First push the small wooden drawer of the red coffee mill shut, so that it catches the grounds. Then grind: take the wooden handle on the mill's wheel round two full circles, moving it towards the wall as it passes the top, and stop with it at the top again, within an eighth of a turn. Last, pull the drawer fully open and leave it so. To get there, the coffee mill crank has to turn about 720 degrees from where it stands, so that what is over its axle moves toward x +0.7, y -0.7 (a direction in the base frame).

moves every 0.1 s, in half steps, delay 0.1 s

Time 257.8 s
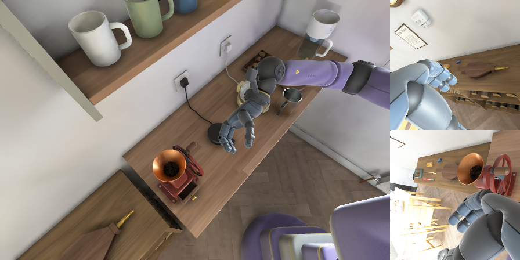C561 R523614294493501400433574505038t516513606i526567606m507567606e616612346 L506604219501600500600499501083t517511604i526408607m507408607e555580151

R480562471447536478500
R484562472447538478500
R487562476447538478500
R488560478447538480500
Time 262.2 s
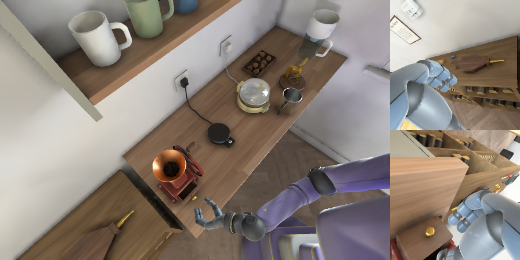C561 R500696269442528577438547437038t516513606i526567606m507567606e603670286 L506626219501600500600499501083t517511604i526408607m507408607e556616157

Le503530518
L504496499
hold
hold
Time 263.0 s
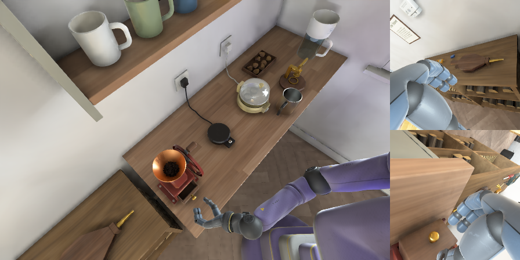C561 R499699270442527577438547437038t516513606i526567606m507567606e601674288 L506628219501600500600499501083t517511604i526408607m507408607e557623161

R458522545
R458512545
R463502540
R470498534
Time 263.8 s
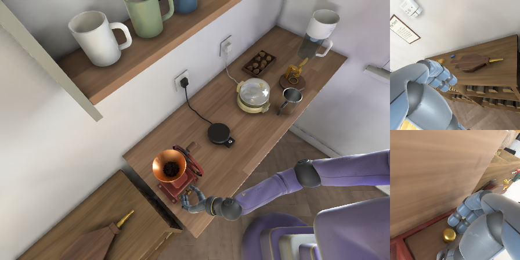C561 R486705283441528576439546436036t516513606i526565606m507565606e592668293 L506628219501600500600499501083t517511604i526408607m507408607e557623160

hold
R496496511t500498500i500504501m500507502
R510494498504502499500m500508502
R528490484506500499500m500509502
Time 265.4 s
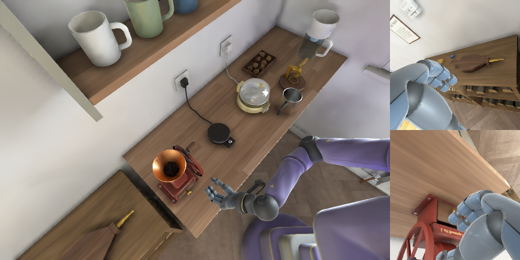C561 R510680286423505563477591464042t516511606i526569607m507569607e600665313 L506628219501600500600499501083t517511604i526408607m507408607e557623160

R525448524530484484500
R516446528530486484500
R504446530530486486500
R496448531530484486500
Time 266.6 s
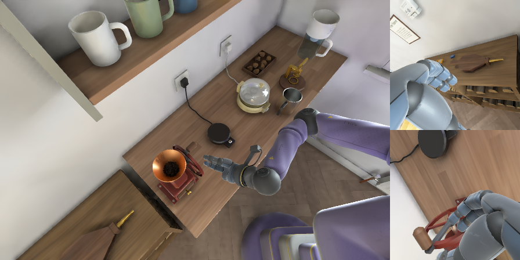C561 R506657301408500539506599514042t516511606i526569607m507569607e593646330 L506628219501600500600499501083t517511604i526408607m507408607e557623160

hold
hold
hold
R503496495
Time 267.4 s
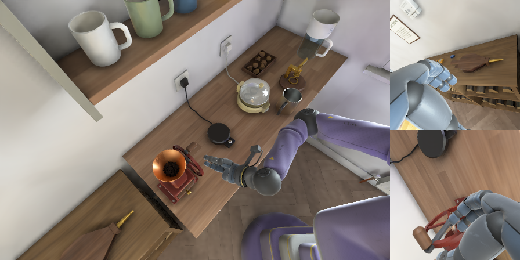C561 R506657301408500539506599513042t516511606i526569607m507569607e593646330 L506628219501600500600499501083t517511604i526408607m507408607e557623160

R461500532
R450498544 L502498498
R444498549
R446498549
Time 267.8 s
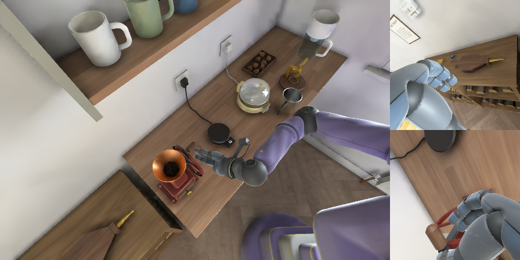C561 R499657308408500539506599513042t516511606i526569607m507569607e591645330 L506629219501600500600499501083t517511604i526408607m507408607e557623160

R451496544t500505500i500495500m500495500
R462496536
R473494528t500505500i500494500m500494500
R487496515t500504500i500494500m500494500
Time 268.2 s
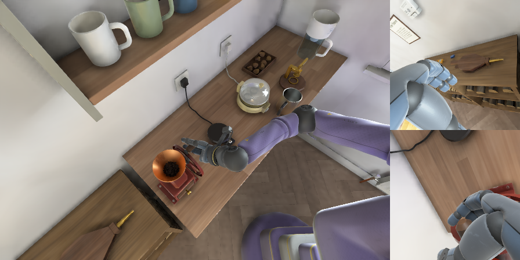C561 R487658318408500539506599514034t516515606i526565607m507565607e588642330 L506629219501600500600499501083t517511604i526408607m507408607e557623160

Rt500504500
Rt500504500
Rt501507499i500494498m500497499
Rt500503500i500495500m500495500
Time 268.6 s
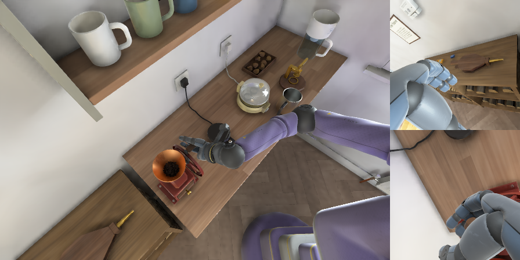C561 R485657320408500539506599513025t517520606i526560607m507560607e587641330 L506629219501600500600499501083t517511604i526408607m507408607e557623160

Rt500504500i500495500m500495500
Rt500503500i500496500m500496500
Rt500503500i500495500m500495500
Rt500504500i500495500m500495500
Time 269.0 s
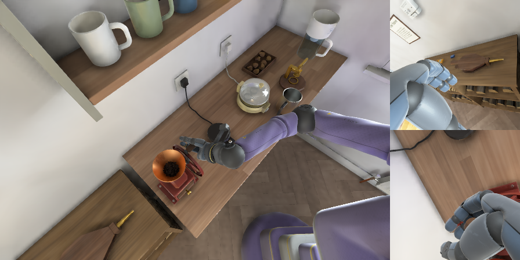C561 R485657320408500539506599514015t517524605i526554606m507554606e587641330 L506629219501600500600499501083t517511604i526408607m507408607e557623160

Ri500495500m500495500
Rt500504500i500495500m500495500
Rt500504500i500495500m500495500
Rt500504500i500496500m500496500
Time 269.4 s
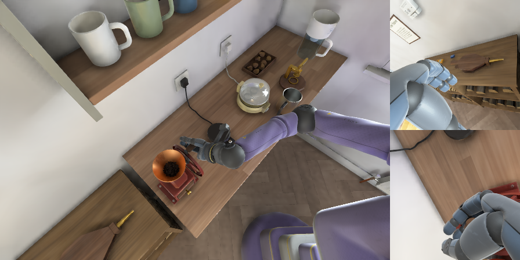C561 R485657320408500539506599514003t517528605i526547606m507547606e587641330 L506629219501600500600499501083t517511604i526408607m507408607e557623160

Rt500504500
Rt499504500
Rt499504500
Rt500505498i500496498m500498499
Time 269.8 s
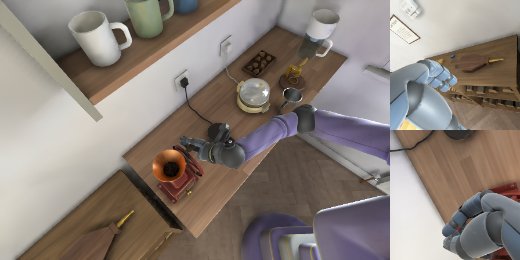C561 R485657320408500539506599514000t517533606i526544607m507544607e587641330 L506629219501600500600499501083t517511604i526408607m507408607e557623160

Rt502519491i500486492m500492496
Rt505531482i500479486m500488493
Rt503524487i500483489m500491495
R498496502t502516493i500489494m500495498
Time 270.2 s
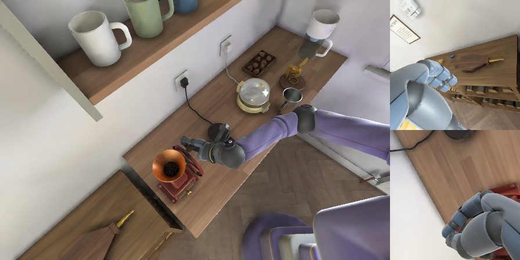C561 R485657320408500539506599514000t517538604i526541605m507541605e587641330 L506629219501600500600499501083t517511604i526408607m507408607e557623160

R474496521504494499500t501507497i500494497m500498499
R449502540508488498500t500500499i500499499m500501500
R435526551509482496500t500497500i500501500m500502501
R429550554510480498500m500501501
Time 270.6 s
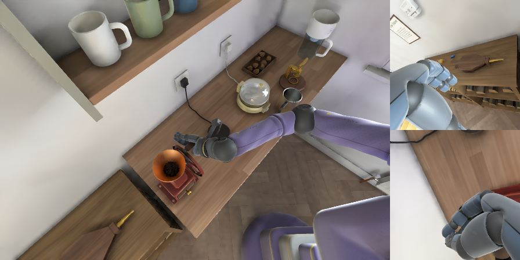C561 R478659326406500533506598518000t517536604i526543606m507543606e586640329 L506628219501600500600499501083t517511604i526408607m507408607e557623160

R442582546506486499500
R461606530i500499500
R491618504
R519612482500504502500t500502500
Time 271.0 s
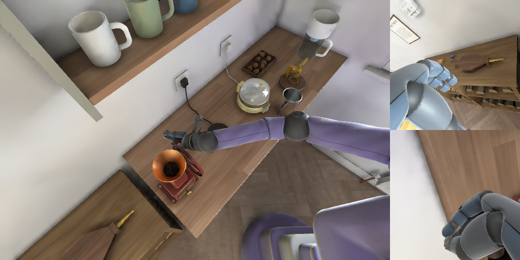C561 R466674335403501525506597521000t517533604i526543606m507543606e579640323 L506629220501600500600499501083t517511604i526408607m507408607e557623161

R548598464496512503500
R568584450493518503500
R581564435493518503500m500499500e553560488
R588540426493514505500t500503499i500498499e560556494
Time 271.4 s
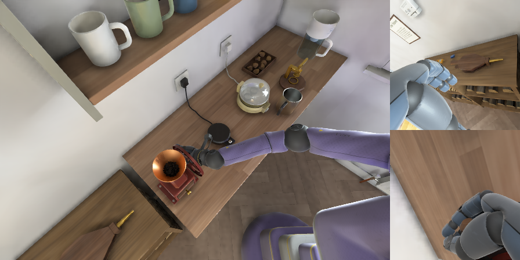C561 R476696327406501534507598517000t517533605i526543606m507543606e583650317 L506629219501600500600499501083t517511604i526408607m507408607e557623160

R592514419495510505500
R588490418496506503500t500504499
R581456421t501517494i500488493m500492496
R570424431498502502500t503529486i500477485m500484492
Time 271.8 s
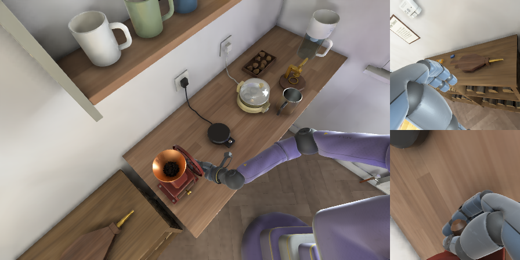C561 R494699311408501539507599513000t518533605i526547608m507547608e595659318 L505629220501600500600499501083t517511604i526408607m507408607e557623160

R551398449t504533481i500473481m500481489
R529390472t505528482
R500388498t505527483
R478388521i500476482m500484490
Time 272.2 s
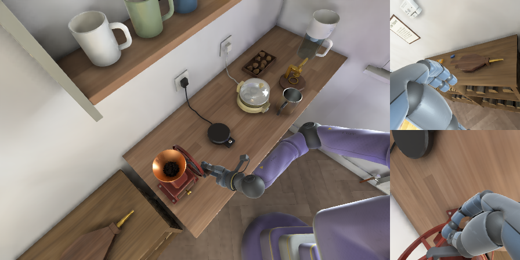C561 R502678304408500540506599512000t517541603i526542606m507542606e599658323 L506629219501600500600499501083t517511604i526408607m507408607e557623160

R459400539502500500500t505528481i500477483m500487492
R443416554
R429440567502500500500
R421464574504496499500
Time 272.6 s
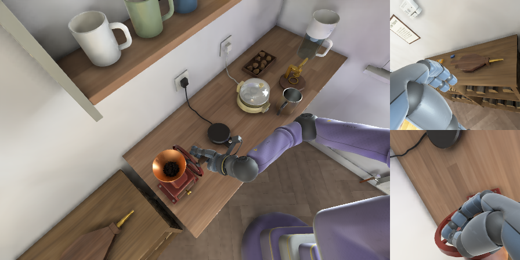C561 R492659313408500540506599514000t517541603i526541606m507541606e592649326 L506629219501600500600499501083t517511604i526408607m507408607e557623160

R416498573506488497500e466476492
R414528572507480497500t505526484i500481486m500490494e469482488
R424558560509480496500t504521488i500484489m500492495e470490479
R440578548507484497500t502517490i500485491m500493496e467498468
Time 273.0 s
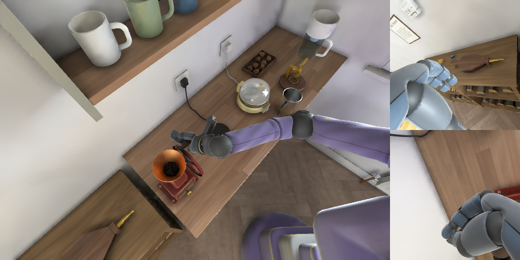C561 R476659327405500532506598518000t517541603i526541606m507541606e585643326 L506629219501600500600499501083t517511604i526408607m507408607e557623161

R463604530504490497500t501511494i500490494m500495498
R486620511502498500500t500504497i500495497m500498499
R518620486498506502500t499497500i500499500m500501501
R544608465496512503500t498496500i500500501
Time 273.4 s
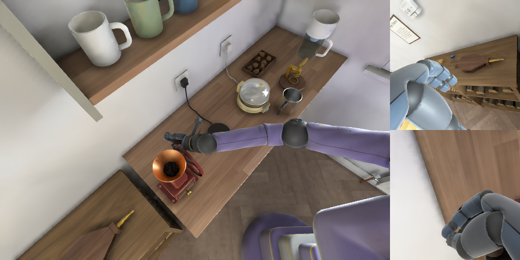C561 R466681335403500525506597522000t517538603i526542606m507542606e579644319 L506629220501600500600499501083t517511604i526408607m507408607e557623160

R567588448494516503500
R581570435493518503500t499499500m500501500
R591548425493516503500m500501500
R594522419493512503500
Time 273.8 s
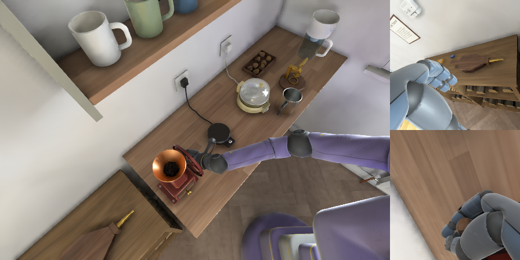C561 R480698324407500536506598516000t516533604i526543607m507543607e586655314 L506629219501600500600499501083t517511604i526408607m507408607e557623160

R592496417e563540500
R586464420498504502500t501515494i500486492m500491495
R572428431498502502500t503528486i500475483m500482490
R555402447t505532481i500470478m500479487
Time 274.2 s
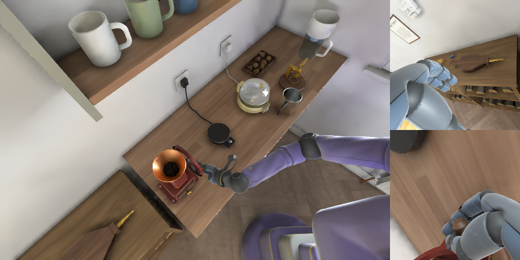C561 R495697310408500540506599513000t516535603i526547609m507547609e600664315 L505629220501600500600499501083t517511604i526408607m507408607e557623160

R531394470i500476482m500486492
R505390493
R481390518t505527482
R462398538502500500500t505527483i500476483m500486492e456466513
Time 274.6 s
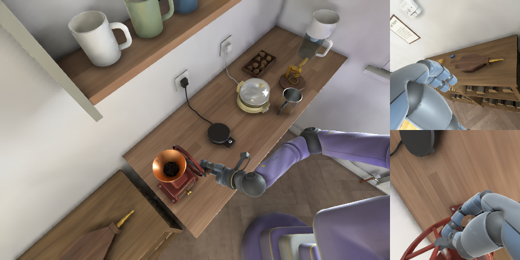C561 R502675304408500540505599512000t517541602i526542606m507542606e600661319 L506629219501600500600499501083t517511604i526408607m507408607e557623160

R443416554
R433436564502500500500
R435462564502498498500t505527482
R444484556502498498500m500487492
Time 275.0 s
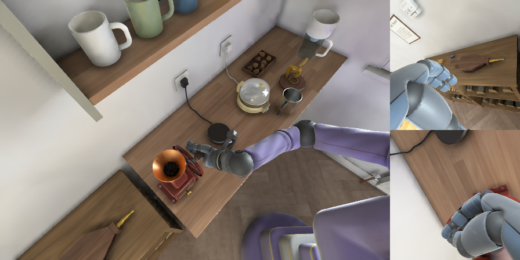C561 R489657316408499540505599514000t517542602i526541606m507541606e591653322 L506629219501600500600499501083t517511604i526408607m507408607e557623160

R466496535t504525483i500479484m500488493
Rt502519488i500483488m500491495
R498502500t501513493i500488493m500494497
Rt500506496i500492496m500497498
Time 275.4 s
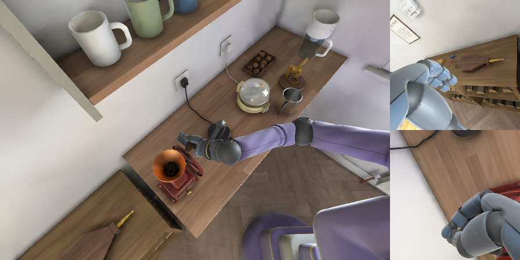C561 R483656322408500539506599515000t517541602i526541606m507542606e587649323 L506629219501600500600499501083t517511604i526408607m507408607e557623161

Rt499499499i500497499m500499500
R502500502t499495500i500499500m500501500
R520500508t499491501i500505501m500506501
R540502517502500500500t499483502i500516502m500513502
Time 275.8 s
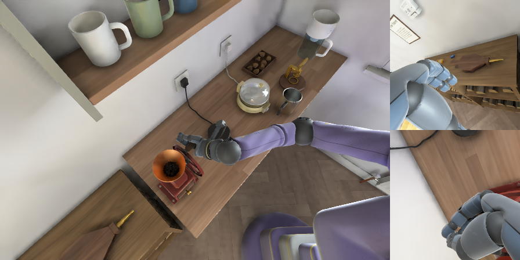C561 R483656323408500539506599515000t516537602i526543607m507543607e587649323 L506629219501600500600499501083t517511604i526408607m507408607e557623161

R560504515t499478502i500521501m500521501
R572508504i500517500m500517500
R571514476494502501500m500509499e547520511
R561520447491504504500t501497501i500503499m500503499
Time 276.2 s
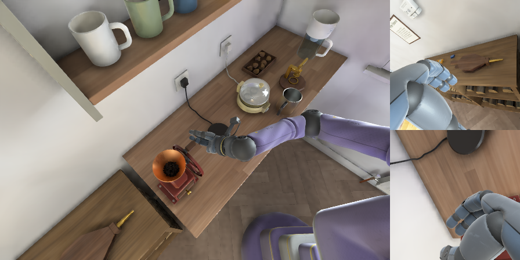C561 R496657325408500539506599515031t515517604i526564608m507564608e597649330 L506628220501600500600499501083t517511604i526408607m507408607e557623161

R551520439482510510500
R546518442474514513500
R544518443470516516500
R540520443470518516500t500501500i500499499m500499499
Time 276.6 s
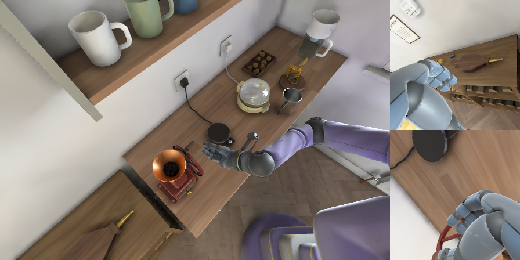C561 R507662313411500546499600499034t516515605i526565607m507565607e604657327 L506629219501600500600499501083t517511604i526408607m507408607e557623160

R533524441470518514500
R525526440472516514500
R517532440472516516500t501501501e515540442
R509536441470516516500e514540436
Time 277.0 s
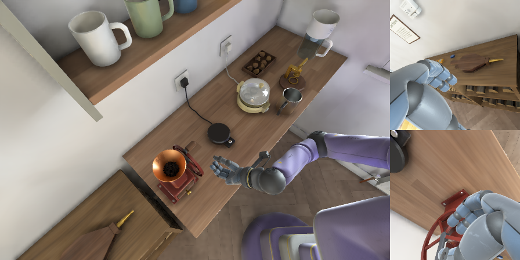C561 R514668301418502558486596477032t516516605i526564607m507564607e607665318 L506629219501600500600499501083t517511604i526408607m507408607e557623161

R501540443470516516500
R493540444470516516500
R485542446470516516500
R480542449470516514500
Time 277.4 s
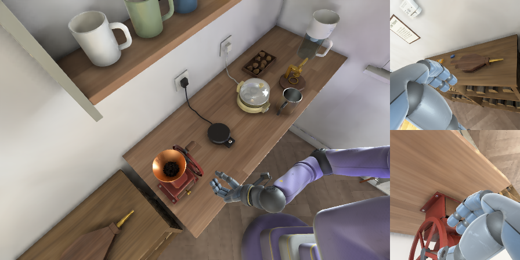C561 R513677289426507567471586459032t517517606i526564607m507564607e610673304 L506629219501600500600499501083t517511604i526408607m507408607e557623161

R476544452470516514500
R475542454470516516500e488508458
R475542454470514516500e479500476
R472542459470514516500e471492487
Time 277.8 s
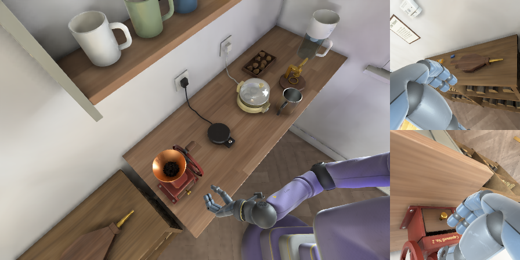C561 R508688278433515573456571445032t517517606i526564607m507564607e609676292 L506629219501600500600499501083t517511604i526408607m507408607e557623161

R463540468470516514500e460486495
R456534482472516514500e455484499
R456526496476512513500e460484502
R464518503480510510500e471488497
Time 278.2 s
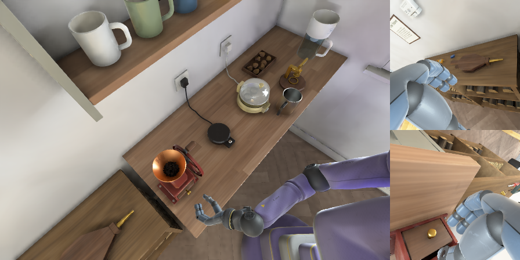C561 R500696273440523576444556439032t517517606i526564607m507564607e601674290 L506629219501600500600499501083t517511604i526408607m507408607e557623161

R480506504
R496498501
R502496500498500500500
hold
